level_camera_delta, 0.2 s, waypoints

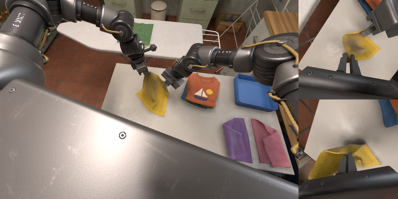R 92 643 408, -31 94 14, 70 33 -63, 4. L -18 573 440, 27 96 6, 24 0 -97, 11. Base. Camera 1530, 0 90 44, 100 0 0

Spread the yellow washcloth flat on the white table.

R507493501501488486503 L495499500500503501495 B500500500
